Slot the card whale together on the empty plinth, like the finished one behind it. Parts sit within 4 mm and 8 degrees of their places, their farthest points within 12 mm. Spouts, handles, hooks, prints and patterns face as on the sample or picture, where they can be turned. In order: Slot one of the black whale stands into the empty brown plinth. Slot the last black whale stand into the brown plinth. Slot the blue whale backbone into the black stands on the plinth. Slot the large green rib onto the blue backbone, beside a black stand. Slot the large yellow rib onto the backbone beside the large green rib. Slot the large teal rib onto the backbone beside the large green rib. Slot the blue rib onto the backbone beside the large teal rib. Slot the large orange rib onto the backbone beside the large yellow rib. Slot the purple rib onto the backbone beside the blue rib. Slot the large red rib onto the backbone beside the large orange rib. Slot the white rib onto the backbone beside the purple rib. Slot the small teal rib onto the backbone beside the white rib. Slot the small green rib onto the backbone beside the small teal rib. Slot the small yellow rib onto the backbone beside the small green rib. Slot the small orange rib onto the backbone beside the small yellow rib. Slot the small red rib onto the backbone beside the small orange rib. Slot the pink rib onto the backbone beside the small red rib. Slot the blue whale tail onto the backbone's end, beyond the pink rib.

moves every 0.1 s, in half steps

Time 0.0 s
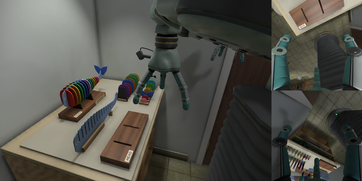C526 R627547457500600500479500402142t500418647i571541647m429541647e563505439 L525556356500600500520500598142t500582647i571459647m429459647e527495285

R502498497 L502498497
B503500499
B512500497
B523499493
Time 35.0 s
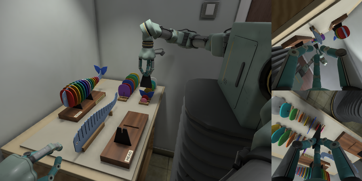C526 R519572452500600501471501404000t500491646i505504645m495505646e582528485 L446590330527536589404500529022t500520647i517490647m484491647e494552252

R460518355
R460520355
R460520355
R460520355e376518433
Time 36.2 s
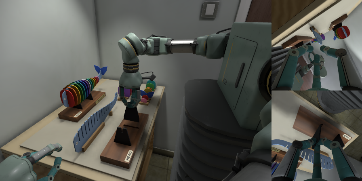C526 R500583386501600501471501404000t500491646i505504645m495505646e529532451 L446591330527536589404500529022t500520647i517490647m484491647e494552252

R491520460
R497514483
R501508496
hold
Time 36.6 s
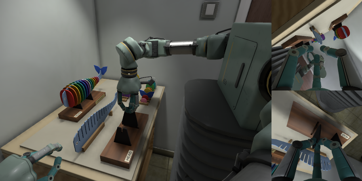C526 R499586382500600501471501404000t500491646i505504645m495505646e526534446 L446590330527536589404500529022t500520647i517490647m484491647e494552252

R504500501499500502500
hold
R503498502
hold
hold
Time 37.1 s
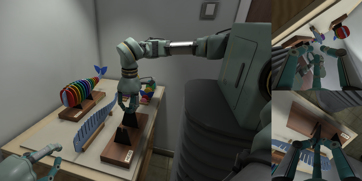C526 R499586382500600500471500404000t500491646i505504645m495505646e526535446 L446590330527536589404500529022t500520647i517490647m484491647e494552252

hold
R502498504
R504498505
hold
hold
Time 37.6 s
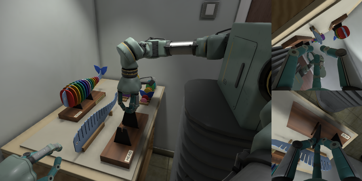C526 R499586383500600500471500404000t500491646i505504645m495505646e527535447 L446590330527536589404500529022t500520647i517490647m484491647e494552252

hold
R502498501
R502500504499500497500
R501502506499500494500
R502504508498500492500
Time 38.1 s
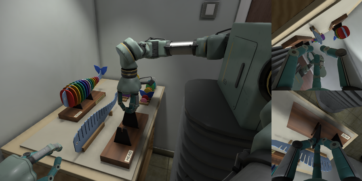C526 R499586383502600500471500404000t500491646i505504645m495505646e527535447 L446590330527536589404500529022t500520647i517490647m484491647e494552252

R502504511498500492500
R502504511498502492500
R501504513498502492500
R500508510498502492500
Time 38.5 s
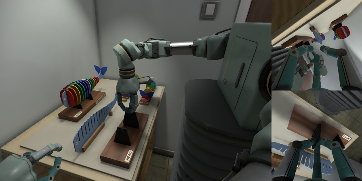C526 R499587385506600499470501405000t500491646i505504645m495505646e527536448 L446590330527536589404500529022t500520647i517490647m484491647e494552252

R501510506
R499508504
R498506503
R499504502501500503500
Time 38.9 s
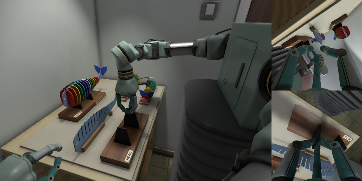C526 R498589385508600499470501405000t500491646i505504645m495505645e527537448 L446590330527536589404500529022t500520647i517490647m484491647e494552252

R502506501501500506500
R507510500503500507500
R510512500503500507500
R513514499502500508500
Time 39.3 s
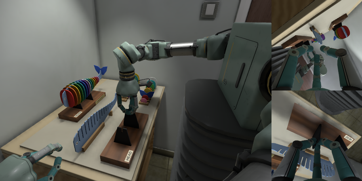C526 R499590385505600500470501405000t500491646i505505645m495505645e528538448 L446590330527536589404500529022t500520647i517490647m484491647e494552252

R513516499502500508500
R513516499
R510516500e506526499
R506516499
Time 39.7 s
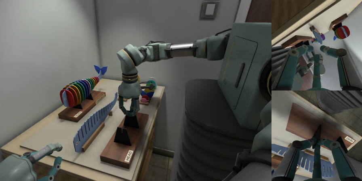C526 R500592385502600501470501405000t500491646i505505645m495505645e528539448 L446590330527536589404500529022t500520647i517490647m484491647e494552252

R504516501
hold
R503508502
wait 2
Rt500522487i476485480m524484479
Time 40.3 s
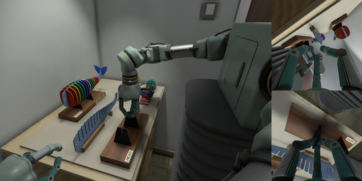C526 R500593385502600500470501405000t500491646i505505645m495505646e529542448 L446590330527536589404500529022t500520647i517490647m484491647e494552252

R503502502t500508496i491494494m509494494
R503500502t500499500i501500500m499500500
R503496502t500498500i502501500m498501500
R502478501t500497500i502501500m498501500
R498458499t500497499i503501499m497501499
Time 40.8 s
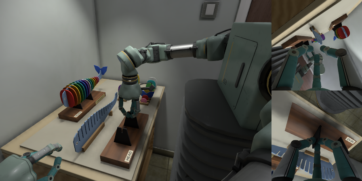C526 R500592385502600501470501405006t500488647i508506646m492507646e529541448 L446591330527536589404500529022t500520647i517490647m484491647e494552252

R487446498501508503500t500491499i508504500m490504499
R475448495501516503500t500492500i509504501m490504500
R467460495500528500500t500495500
R463470494500538500500i504501501m497501501
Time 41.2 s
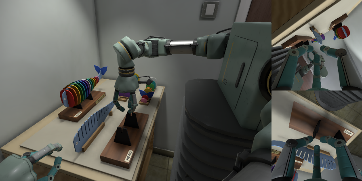C526 R496585384501600501461501408023t500480646i516510646m483510646e526534447 L446590330527536589404500529022t500520647i517490647m484491647e494552252

R465478495500546500500m499500501e485478480
R465480495499548502500t500500501
R466482494499550502500
R466484494499550502500
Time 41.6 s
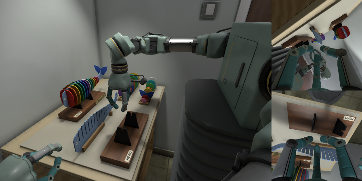C526 R490582383501600500441501420024t500480647i517510646m483510647e524529444 L446590330527536589404500529022t500520647i517490647m484491647e494552252

R466486494502550501500
R465486495502550501500
R465486495502550501500
R466488496499548502500
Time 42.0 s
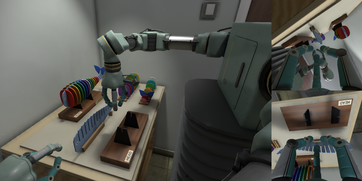C526 R483580382501600501419502442024t500480647i517510646m483510647e522525441 L446591330527536589404500529022t500520647i517490647m484491647e494552252

R466488496499548502500
R466488496499548502500e488490478
R466488494499550502500e488488475
R466488494499550502500e484492470 L505498503
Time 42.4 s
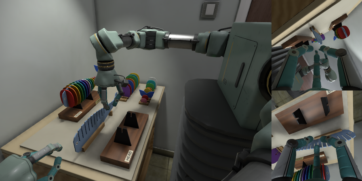C526 R478579381501600500406501466024t500480647i517510646m483510647e520522438 L446590330527536589404500529022t500520647i517490647m484491647e494552252

R466490494502550501500 L507512512
R465492495502550501500 L512528525
R466496496502550501500 L517548543
R466496496499550502500 L521560555
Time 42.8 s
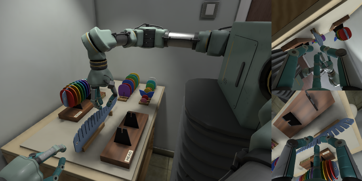C526 R471578380501600501400501493024t500480647i517510646m483510647e518519434 L447596334527536589404500529022t500520647i517490647m484491647e495554254

R467498495499548502500 L522556561
R466502494499548502500 L522548561
R463508494499546502500 L520532552
R463516494502540501500 L519522544
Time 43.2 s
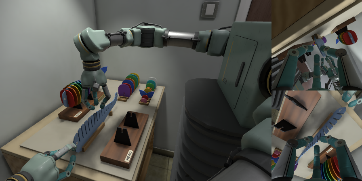C526 R465579379500600500402501520024t500480647i517510646m483510647e516518429 L450604343527536589404500529022t500520647i517490647m484491647e495560259

R463536494502528501500 L513512535
R467554495 L510510531
R478562497499506502500 L511508529
R490558500 L511508527
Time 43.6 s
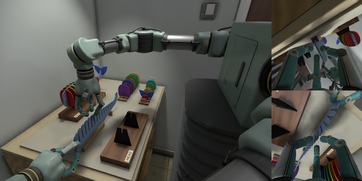C526 R460587378501600500404500529024t500480647i517510646m483510647e514522423 L452606348527536589404500529022t500520647i517490647m484491647e495562262

R499542502
R502524501
R504510501
R503502499
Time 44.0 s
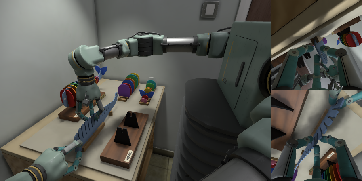C526 R460592378500600500404500529024t500480647i517510646m483510647e514526423 L452606349527536589404500529022t500520647i517490647m484491647e495563262

hold
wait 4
L506494502
hold
L506492502
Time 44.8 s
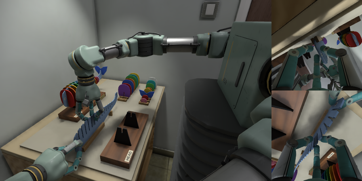C526 R460592378500600500404500529024t500480647i517510646m483510647e514527423 L453606349527536589404500529022t500520647i517490647m484491647e495563262

hold
hold
L503496502
hold
Rt500503500i499499500m501499500 Lt500498500i499501500m501501500
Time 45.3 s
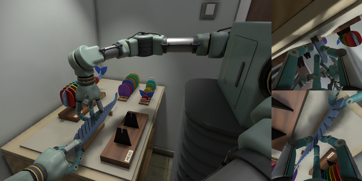C526 R460592378500600500404500529024t500480647i517510646m483510647e514527423 L453606349527536589404500529022t500520647i517490647m484491647e495562262

Rt500506500i496498500m504497500 Lt500494500i496503500m504502500
hold
Rt500506500i496498500m505497500 Lt500494500i495503500m505502500
Rt500506500i496498500m505497500 Lt500494500i495502500m505503500
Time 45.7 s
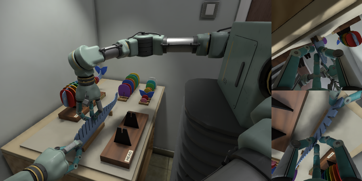C526 R460592378500600500404500529013t500487647i513508646m487507647e514527423 L453606349527536589404500529012t500514647i513493647m488493647e495562262

Rt500506500i496498500m505498500 Lt500500499i495502500
Rt500501499i496497500m505497500 Li495503500m505503500
Ri496497500m505497499 Lt500501499i495503500m505503500
Ri496497500m501499499 Li495503500m505503500
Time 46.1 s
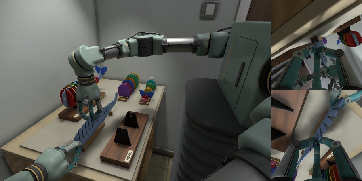C526 R460592378500600500404500529007t500488647i510506647m491506647e514527423 L453606349527536589404500529005t500515647i508496647m492495647e495562262

Rt500504498i498498498m503498498 Lt500497499i497502498m503502498
Rt500515493i487492491m514491491 Lt500488494i485508489m514508489
Rt500523487i477486482m524485482 Lt500479488i475514479m525514479
Rt500526483i474483477m527482476 Lt500476485i472516474m528516474
R503484502 L503484499
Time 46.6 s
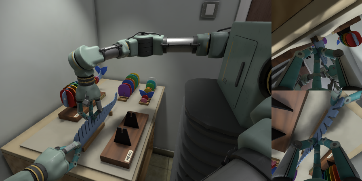C526 R460592378500600500404500529000t500490646i506505645m495505645e514527423 L453606350527536589404500529000t500512645i505498645m495498645e495562262

R503466502i474484477m525483478 L503466499
R509436501t500524484m526483476 L511438498i473515476m527515476
R520408499 L519412496
R546394492 L547398491
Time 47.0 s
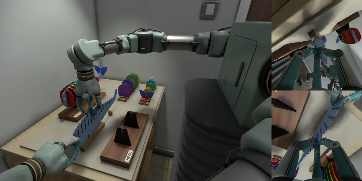C526 R460585378500600500404500529000t500491646i506505645m495505645e515522424 L454599349527536589404500529000t500512645i505498645m495498645e495559258

R577392487 L575394485
R604406481 L607406478
R624422477e526434544 L626420474
R629438476 L632438473
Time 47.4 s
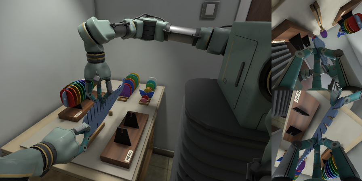C526 R474570375499600500404499529000t500491646i506505645m495505645e518508431 L467583346527536589404500529000t500512645i505498645m495498645e500553243

R627452477 L626452474
R609466482 L608466479
R587482486 L586480483
R559494491 L558494489
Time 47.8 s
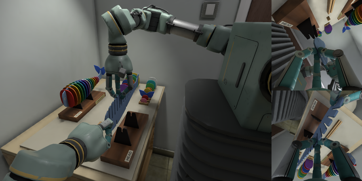C526 R492563371499600500404499529000t500491646i506505645m495505645e522500435 L485577343527536589404500529000t500512645i505498645m495498645e508549232

R531504497 L531504494
L514506497
hold
hold
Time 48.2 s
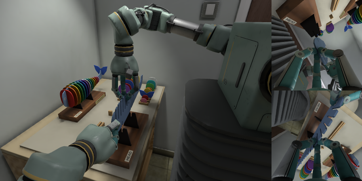C526 R495564371500600500404500529000t500491646i506505645m496505645e522500436 L489578342527536589404500529000t500512645i505498645m495498645e510549230

hold
hold
hold
R503502502498500499500 L500502500498502499500
R502504504498502499500 L499504502
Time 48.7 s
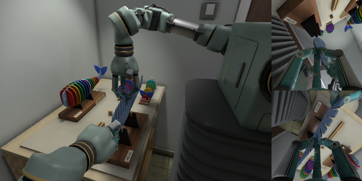C526 R495564371500600500404500529000t500491646i506505645m496505645e522500436 L489578342528536589404500529000t500512645i505498645m495498645e510549230

R502508504 L499508502
R502510504 L500510500
R503514502 L501512498
R502514501 L501514498
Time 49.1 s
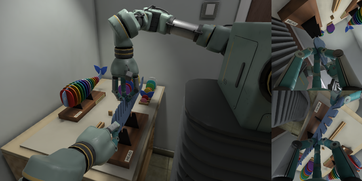C526 R495566371501600499405501530000t500491646i506505645m496505645e522501436 L488580342528536589405501530000t500512645i505498645m495498645e509550230

R502514501 L503514499
R502514501 L502516501
R503514502e494524498 L502514501
R503514502 L500514500
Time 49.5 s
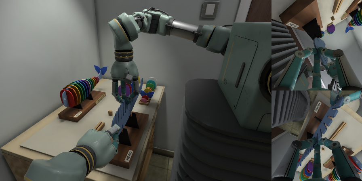C526 R495569371501600500405501530000t500491646i506505645m496505645e522503436 L488582342528536589405501530000t500512645i505498645m495498645e510551231

R503516502 L500516500
R502516501 L502516501
R502516501 L503516499
R502516501 L503516499
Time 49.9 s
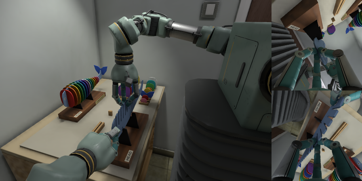C526 R495571371501600499405501530000t500491646i506505645m496505645e521506436 L488584342528536589405500530000t500512645i505498645m495498645e510552231

R503516502 L503516499
R503514502 L502516501
R503514502 L500516500
R502514501 L500516500
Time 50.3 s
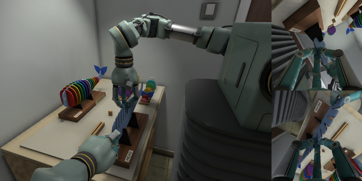C526 R495574371501600499405501530000t500491646i506505645m496505645e521508436 L488587342528536589405500530000t500512645i505498645m495498645e510553231

R503514502 L503516499
R503516502 L503516499
R503516502 L503516499e495500504
R503516502 L503514499e494500506
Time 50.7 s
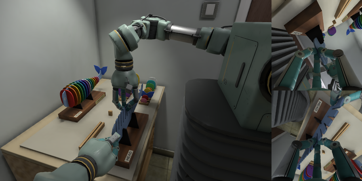C526 R495576371501600499405501530000t500491646i506505645m496505645e521509436 L488590342528536589405500530000t500512645i505498645m495498645e510554232

R503514502 L503512499e496504507
R503514502 L503510499
L503508499
hold
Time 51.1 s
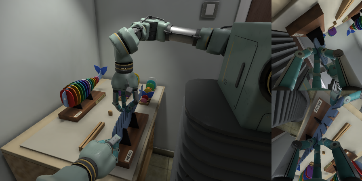C526 R495578371500600499405501530000t500491646i506505645m496505645e520511437 L488591342528536589405500530000t500512645i505498645m495498645e510555232

hold
R503504502
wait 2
Rt500515492i483489488m517489488 L501498498
Rt500503499i497498498m503498498 L501496498
R503502502t500499500i501500500m499500500 L501494498
R503496502t500498500i502501500m498501500
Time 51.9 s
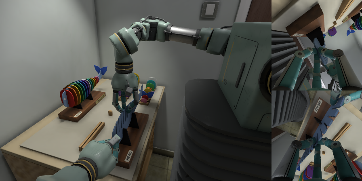C526 R495578371501600499405501530003t500489646i508506646m494506646e520511436 L488591342528536589405501530000t500512645i505498645m495498645e510555232

R503476502t500497499i502501499m497501499
R502450504t500494500i505502500m493503500
R502432518t500491500i509504500m489504500
R504430541500498500500t500494500i508503501m491503501
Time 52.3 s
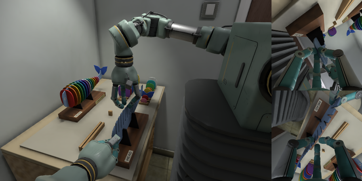C526 R495573372501600499405501530014t500483646i512508645m488509645e521507437 L488591342528536589405501530000t500512645i505498645m495498645e510554232

R502444572500488500500t500497500i505502501e534482554
R503462596500476500500m498500501
R503480610500464500500
R504494616500456500500
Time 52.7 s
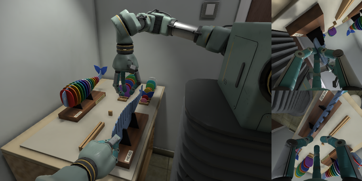C526 R495565387501600499402501517024t500480646i517510646m483510646e528504447 L488591342528536589405501530000t500512645i505498645m495498645e510554232

R503502618500452500500
R503508618500452500500
R504512616500452500500e555548569
R504514616502452501500e557550565
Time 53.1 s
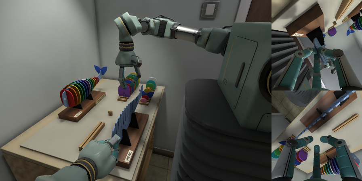C526 R495567405501600499400501490024t500480646i517510646m483510646e537510460 L488591342528536589405501530000t500512645i505498645m495498645e510554232

R504518616502450501500e558556561
R504518616502450501500
R504518616502450501500
R502520615502450501500
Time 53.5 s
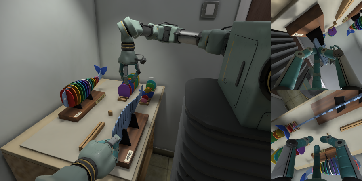C526 R496570424500600499407500464024t500480646i517510646m483510646e547518470 L488591342528536589405501530000t500512645i505498645m495498645e510554232

R501520616502450501500
R502520615500450500500
R504520616500450500500
R504520616500450500500e540542522
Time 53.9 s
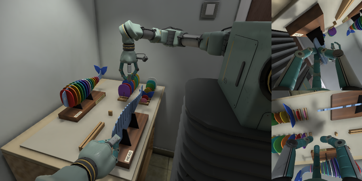C526 R496574442500600499420500440024t500480646i517510646m483510646e556524476 L488591342528536589405501530000t500512645i505498645m495498645e510554232

R504520616502450501500e537546517
R502518615502450501500
R502516615502450501500
R502518615502450501500
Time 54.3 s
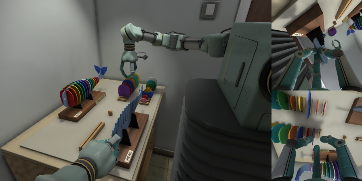C526 R496577461500600499440500420024t500480646i517510646m483510646e562531478 L488591342528536589405501530000t500512645i505498645m495498645e510554232

R503520613502450501500
R503520613502450501500
R504522616502456501500
R504526616502462501500
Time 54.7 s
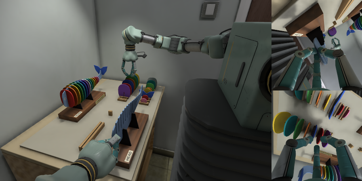C526 R496580477500600500460500408024t500480646i517510646m483510646e565535479 L488591342528536589405501530000t500512645i505498645m495498645e510554232

R503530610502474501500
R503534599
R502536572
R503536546
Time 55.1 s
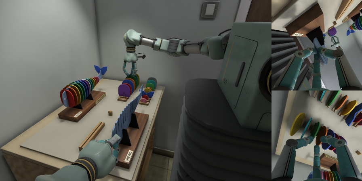C526 R496586494500600500471500404024t500480646i517510646m483510646e564539478 L488591342528536589405501530000t500511645i505498645m495498645e510554232

R503530521
R502520508
R502510501
R501502498500500500500
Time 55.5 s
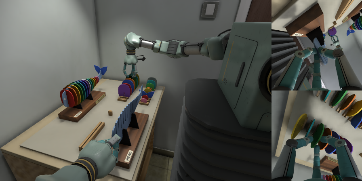C526 R496590497500600500471500404024t500480646i517510646m483510646e564541477 L488591342528536589405501530000t500511645i505498645m495498645e510554232

hold
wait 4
R502496497
R503496495 L501500498
hold
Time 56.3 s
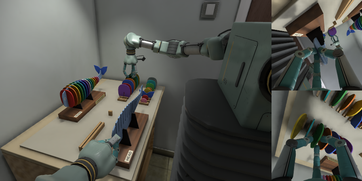C526 R496590497500600500471500404024t500480646i517510646m483510646e564541477 L488591342528536589405501530000t500511645i505498645m495498645e510554232

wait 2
R501498498
hold
Rt500503500i497498500m503498500
Rt500504500m504498500
